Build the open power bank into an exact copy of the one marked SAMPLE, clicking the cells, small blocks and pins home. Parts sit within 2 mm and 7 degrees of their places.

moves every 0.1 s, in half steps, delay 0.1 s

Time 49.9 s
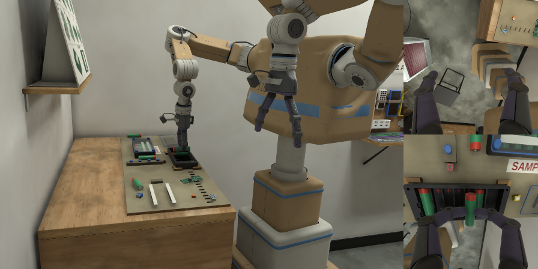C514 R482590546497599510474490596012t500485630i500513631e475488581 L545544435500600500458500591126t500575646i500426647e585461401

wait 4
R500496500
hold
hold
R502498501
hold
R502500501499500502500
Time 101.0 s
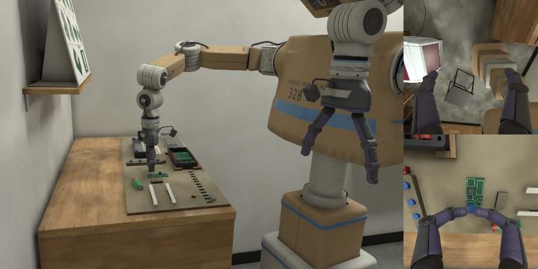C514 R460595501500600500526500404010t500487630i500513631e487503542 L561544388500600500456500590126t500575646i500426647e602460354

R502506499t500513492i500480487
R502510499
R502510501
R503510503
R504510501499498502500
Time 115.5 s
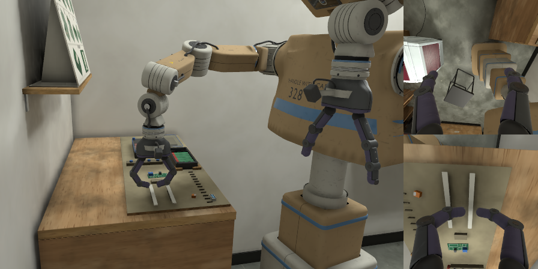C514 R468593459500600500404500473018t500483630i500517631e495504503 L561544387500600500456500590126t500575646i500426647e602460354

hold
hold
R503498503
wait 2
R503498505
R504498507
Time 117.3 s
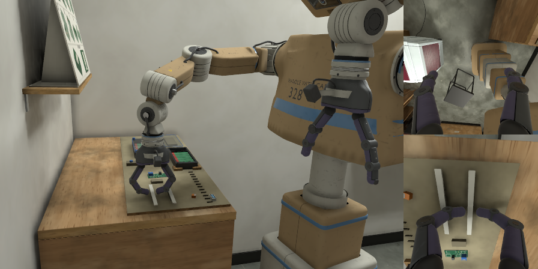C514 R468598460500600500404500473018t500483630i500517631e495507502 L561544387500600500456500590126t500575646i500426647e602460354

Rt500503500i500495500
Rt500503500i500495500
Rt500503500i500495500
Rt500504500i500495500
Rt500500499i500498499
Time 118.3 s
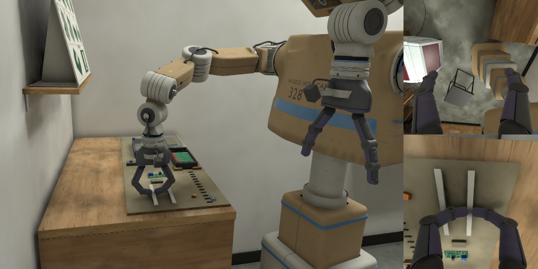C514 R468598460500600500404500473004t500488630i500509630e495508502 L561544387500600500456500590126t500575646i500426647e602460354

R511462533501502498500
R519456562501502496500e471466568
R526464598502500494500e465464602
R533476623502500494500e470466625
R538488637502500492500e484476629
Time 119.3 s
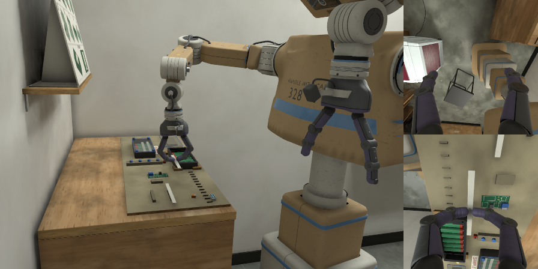C514 R481589508506600501404506474004t500488630i500509631e490497554 L561544388500600500456500590126t500575646i500426647e602460354

R533498617504500493500e542488588
R530500599504500493500e540496573
R521504569
R514508544
R509510524
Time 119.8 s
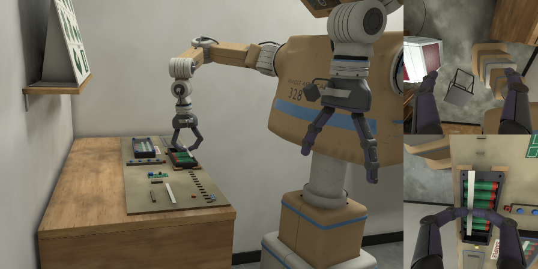C514 R489589537511599502404511474004t500488630i500509631e501497578 L561544388500600500456500590126t500575646i500426647e602460354

R505512510501500498500
R502510501
R502506499
hold
hold
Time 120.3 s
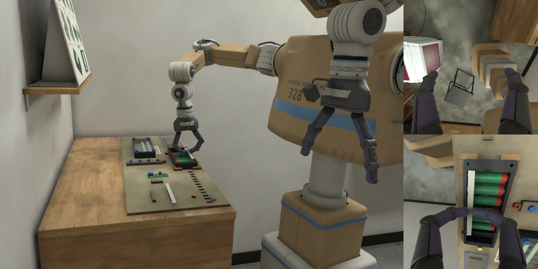C514 R490593540512599503404512474004t500488630i500509631e502499580 L561544388500600500456500590126t500575646i500426647e602460354

hold
hold
hold
R501496496
hold
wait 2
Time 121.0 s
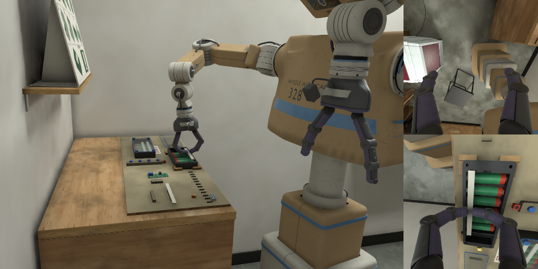C514 R490593539512599503404512474004t500488630i500509631e502499580 L561544388500600500456500590126t500575646i500426647e602460354

R501502498
R500506500
R500508500
R502506501
R501502498
hold
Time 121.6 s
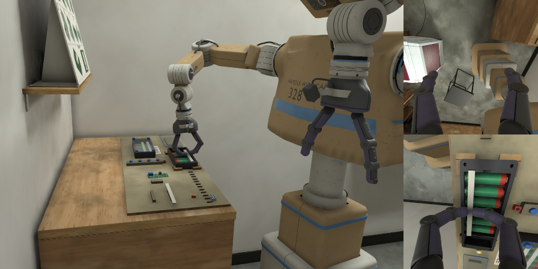C514 R489595539512599503404512474004t500488630i500509631e501500579 L561544388500600500456500590126t500575646i500426647e602460354

R499500496
R501500496
R503498497
R504498499
hold
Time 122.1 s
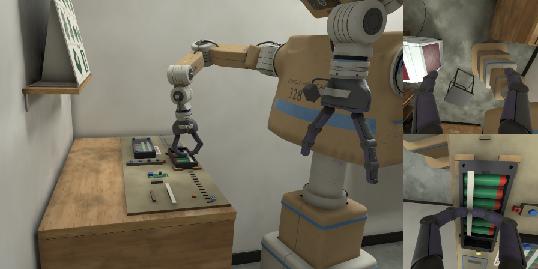C514 R489595539512599503404512474004t500488631i500509631e501500578 L561544388500600500456500590126t500575646i500426647e602460354

R502500501
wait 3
Rt500502499i500496498
Rt500501500i500499500
Rt500498500i500502500
Rt500496500i500504500
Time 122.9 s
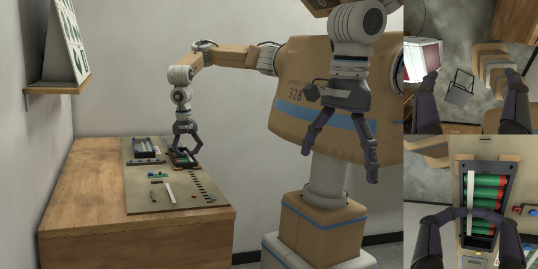C514 R489595539512599503404512474004t500488630i500509631e501500579 L561544388500600500456500590126t500575646i500426647e602460354

Rt500495500i500505500
hold
hold
Rt500497501
R504494501t500495502i500504500
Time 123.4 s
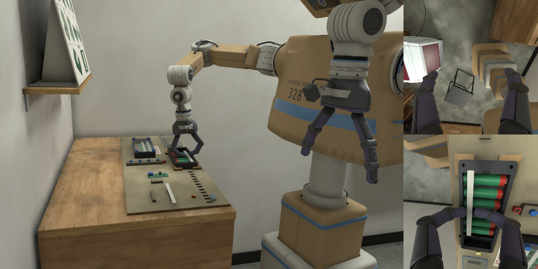C514 R489595539512599503404512474013t500484629i500514631e501500579 L561544388500600500456500590126t500575646i500426647e602460354

R502486501t500494502
R493476504499496502500t500498501
R474470515499492504500t500502499
R451474529498488506500
R426482542498484506500
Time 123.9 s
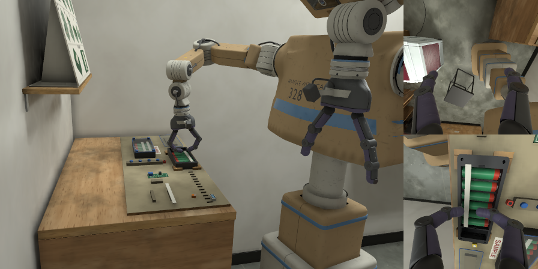C514 R485591541510599502405510470020t500481631i500517631e502499580 L561544388500600500456500590126t500575646i500426647e602460354

R412490548498482508500
R406494553497480510500
R411496552497480510500
R423496546499484510500e486490479
R439496536500488508500e483492474
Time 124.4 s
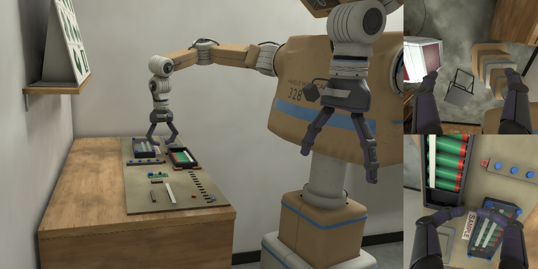C514 R461589555504600500411503454019t500482630i500517631e502498579 L561544388500600500456500590126t500575646i500426647e602460354

R457496524500490506500
R477498514501494504500
R490498505
R499496502501500502500
hold
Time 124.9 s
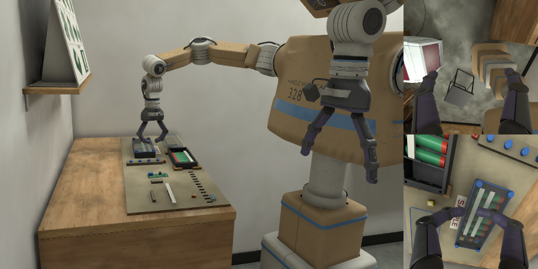C514 R452589560501600500414500449019t500482630i500517631e499497575 L561544388500600500456500590126t500575646i500426647e602460354

hold
B500502497
B501507484
B503513467
B504518453
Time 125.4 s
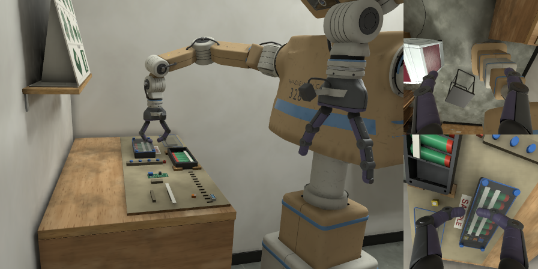C514 R456589563500600500412500452019t500482630i500517631e502497576 L559544387500600500459500591126t500575646i500426647e600461352

B504520449
B504518455
B503511471
hold
hold
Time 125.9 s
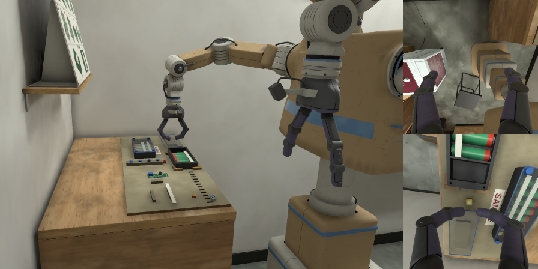C514 R472589573500600500406500465019t500482630i500517631e520497581 L548544385500600500473500596126t500575646i500426647e582460345

hold
hold
hold
R503502497
R503510497
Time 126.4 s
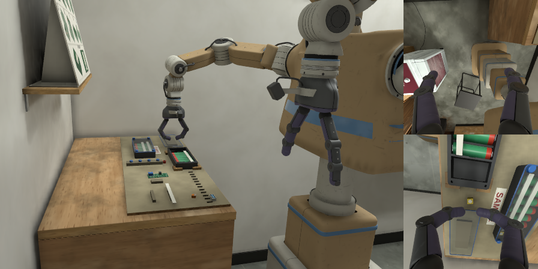C514 R472589574500600500406500465019t500482630i500517631e521497581 L548544385500600500473500596126t500575646i500426647e582460344

R502514499
R502514499
R503510497
R503506497e496514499
hold
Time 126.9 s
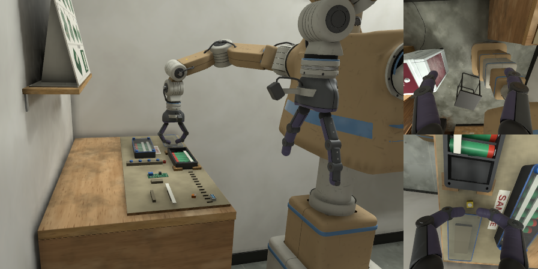C514 R472593573500600500406500465019t500482630i500517631e520499581 L548544385500600500473500596126t500575646i500426647e582460345

hold
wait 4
R504496501
hold
hold
hold
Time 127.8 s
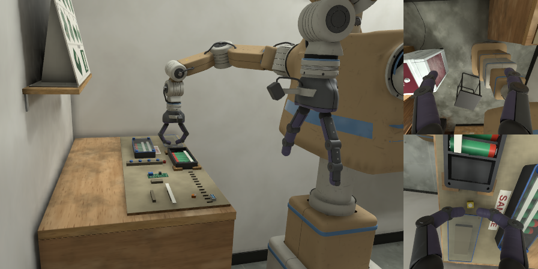C514 R472594574500600500406500465019t500482630i500517631e520500581 L548544385500600500473500596126t500575646i500426647e582460345

R503496497500494500500
R503498497500490500500
R502504499500486500500
R502512499500486500500
R502514499500490500500
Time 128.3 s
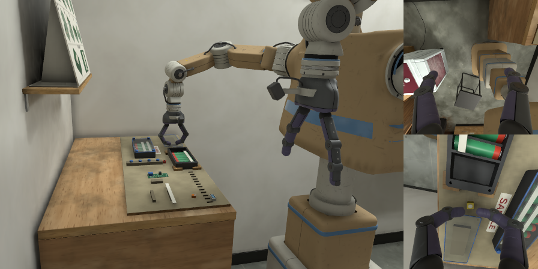C514 R472595574500600500409500458019t500482630i500517631e520501581 L548544385500600500473500596126t500575646i500426647e582460345

R502514499
R504510499
R502504499t500505500i500494499
R502500499
hold
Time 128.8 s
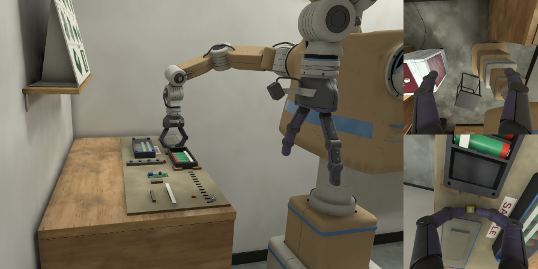C514 R472599574500600500411500455014t500484630i500515631e519502580 L548544385500600500473500596126t500575646i500426647e582460344

Rt500503500i500495500
Rt500503500i500496500
Rt500499499i500499499
Rt500501498i500496497
Rt500503497i500493495
R502494499t500504497
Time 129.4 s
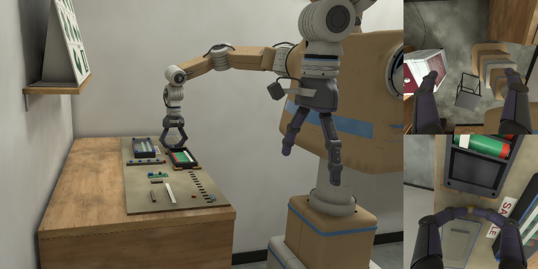C514 R472599574500600500411500455008t500486630i500511630e519502580 L548544385500600500473500596126t500575646i500426647e582460345

R503486497t500506497i500492496
R503474497
R504458489500492500500
R502448473500482500500t500505497
R504460440500464500500
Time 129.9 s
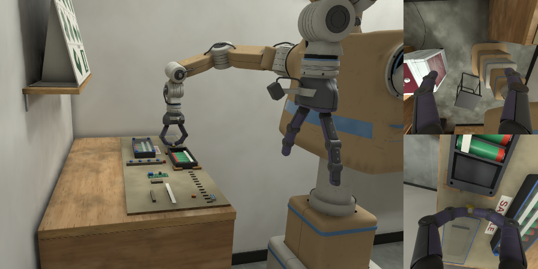C514 R472594573500600500412500453008t500486630i500511630e520500581 L548544385500600500473500596126t500575646i500426647e582460344

R502480411500450500500
R502492398500444500500e468486461
R503496394500440500500e464486453
R502496396500442500500e461490442
R502498396500442500500e461492436
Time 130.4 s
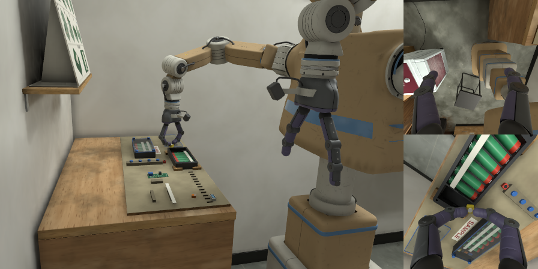C514 R472589550500600500441500419008t500486630i500511630e515496574 L548544385500600500473500596126t500575646i500426647e582460345

R504498397500442500500
R504494399498442499500
R503496394498440499500
R501498400500444500500
R503502409500450500500
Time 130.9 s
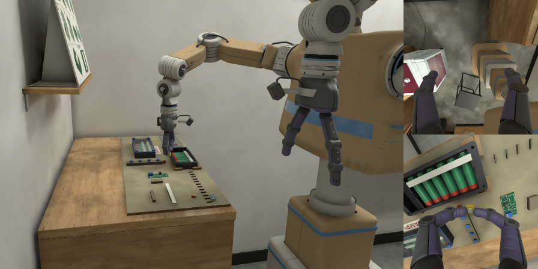C514 R472589522500600500492500400008t500486630i500511630e506494557 L548544385500600500473500596126t500575646i500426647e582461345

R503506423498456499500
R503512451498468499500
R502516471499480502500
R502514488499490502500
R501512498
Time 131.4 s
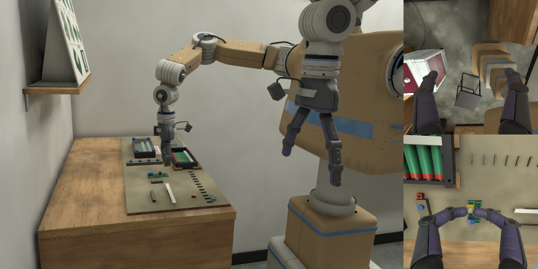C514 R472592505500600500528500404008t500486630i500511630e502496542 L548544385500600500473500596126t500575646i500426647e582461345

R502510501
R502506501
hold
hold
hold
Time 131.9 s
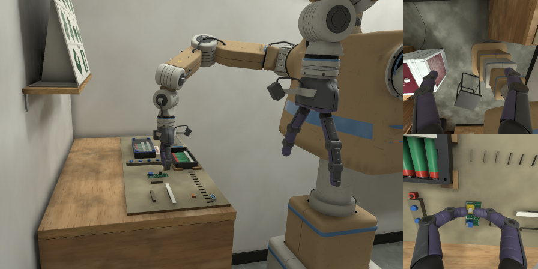C514 R472595504500600500529500404008t500486630i500511630e501497541 L548544385500600500473500596126t500575646i500426647e582461345

R504496501500498500500
R502498501t500506497i500490495
R499504502t500510494i500484490e499502491
R499510502t500512492i500481487e497502491
R499510502t500513492
R500508500i500480487
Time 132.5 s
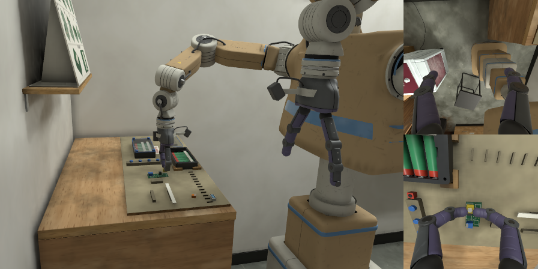C514 R471596504500600500530500405008t500486630i500511630e501497540 L548544385500600500473500596126t500575646i500426647e582460344

R502510501
R504510501
R503512503
R503514503
R504514501504500501500
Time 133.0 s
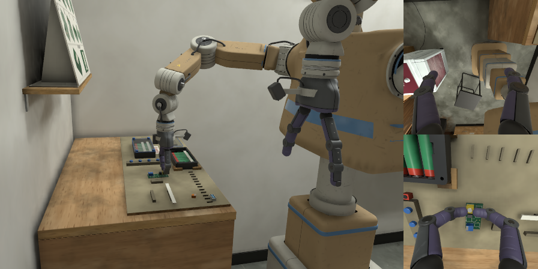C514 R471598504500600500530500405008t500486630i500511630e501499540 L548544385500600500473500596126t500575646i500426647e582460344

R502512501508498502500
R503512503496498499500
R503510505485500495500
R503504503491500495500
R503498503502500499500
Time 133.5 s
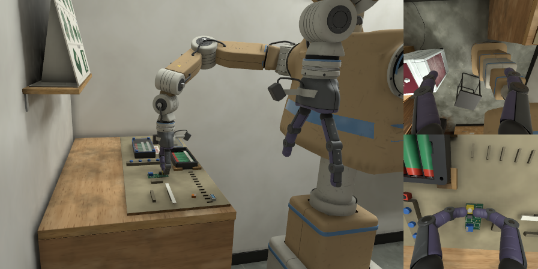C514 R471599504500600498531498405008t500486629i500511630e501499541 L548544385500600500473500596126t500575646i500426647e582460345

R504490501506500502500
R504484501
hold
R504492501
R502496501
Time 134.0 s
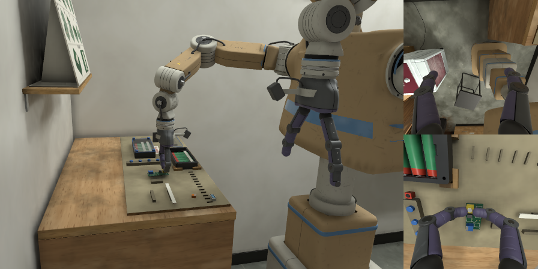C514 R471597504500600500530500405008t500486630i500511631e501498541 L548544385500600500473500596126t500575646i500426647e582460344

hold
hold
R502502501
R502508501t500511494i500485491
Rt500504498i500494497
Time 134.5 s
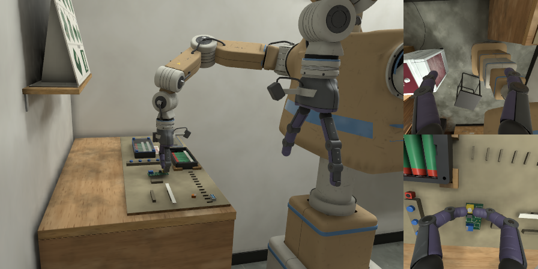C514 R471597504500600500530500405008t500486631i500511631e501498541 L548544385500600500473500596126t500575646i500426647e582460344

Rt500499500i500501500
Rt500496500i500503500
R504498501t500496500i500504500
Rt500497500i500504500
Rt500500499
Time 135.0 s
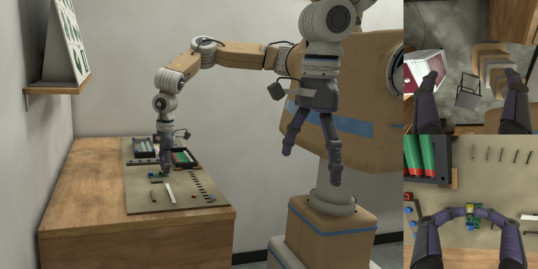C514 R471598504500600500531500405013t500483631i500513631e501499540 L548544385500600500473500596126t500575646i500426647e582460344

hold
R502496501i500501500
R502488501500498500500i500501500
R505480497500492500500
R514472483500480500500
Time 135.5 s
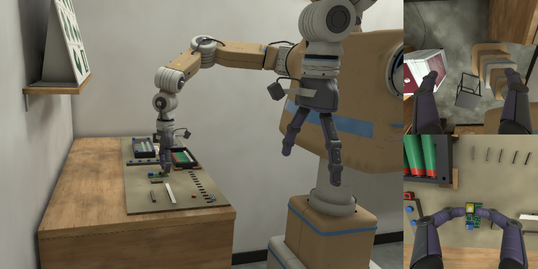C514 R471597504500600500532500405016t500483630i500516631e501498541 L548544385500600500473500596126t500575646i500426647e582460344

R523468467500468500500
R535472448502454501500
R546482432502444501500
R551488423500440500500e501482442
R551494423500442500500e503484434
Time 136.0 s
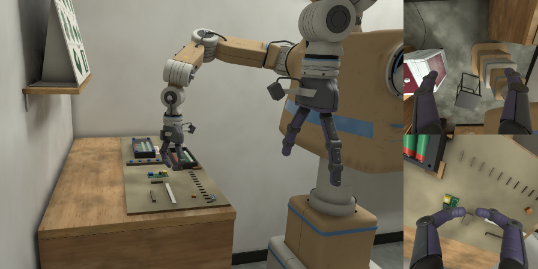C514 R479591491499600500566500425016t500483630i500516631e501493534 L548544385500600500473500596126t500575646i500426647e582460344

R551496423500442500500
R550496425501440498500
R549498427499442498500
R546498432498448499500
R538502445500456500500
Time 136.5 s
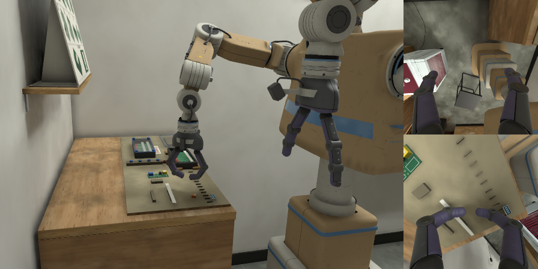C514 R492590471500600500595500470016t500483630i500516631e503490517 L548544385500600500473500596126t500575646i500426647e582460345

R529506461500468500500
R517510478498478499500
R507514492498488499500
R502512499
R502508501
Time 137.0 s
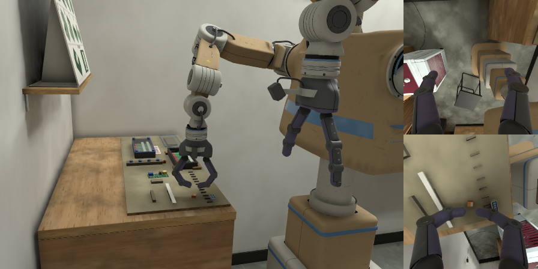C514 R497593463500600500600500493016t500483630i500516631e505492507 L548544385500600500473500596126t500575646i500426647e582460345

R503504503499500502500
hold
hold
hold
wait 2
R500498506
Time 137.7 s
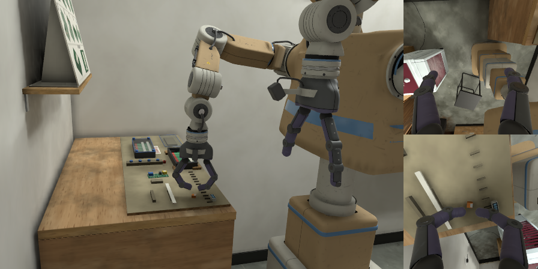C514 R497595463500600500600500493016t500483630i500516631e505493507 L548544385500600500473500596126t500575646i500426647e582460345

hold
hold
hold
R500500500500502500500
R500502500500504500500
R501510502500506500500
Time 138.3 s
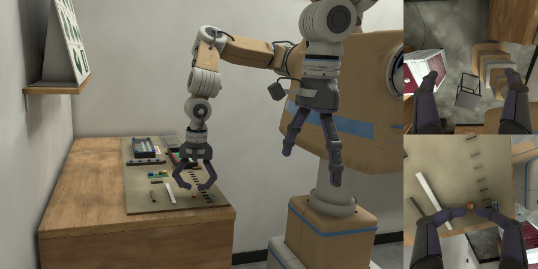C514 R497595463500600500600500492016t500483630i500516631e505493507 L548544385500600500473500596126t500575646i500426647e582460345

R501516502
R501516502
R501510502
R501506502
R501504502t500505500i500495500
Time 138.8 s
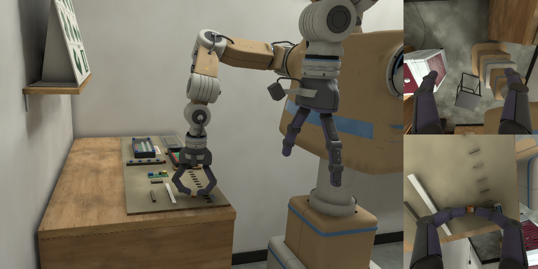C514 R497599463500600500599500489016t500483630i500516631e505496507 L548544385500600500473500596126t500575646i500426647e582460345

hold
Ri500495500
Rt500503500i500495500
Rt500499500i500498499
Rt500501498i500496497
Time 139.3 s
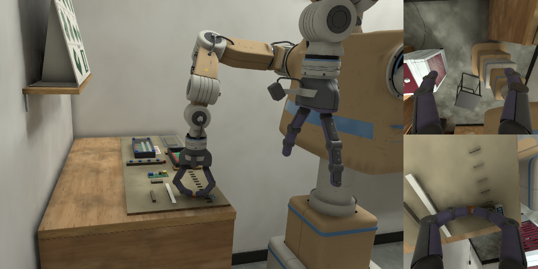C514 R497599463500600500599500489007t500488630i500512631e505497506 L548544385500600500473500596126t500575646i500426647e582460345

R501496502t500502498i500495496
R501490502500498500500t500504498i500495497
R501482504500492500500i500495498
R495474511500480500500i500494498
R487470521500464500500t500505498i500493497
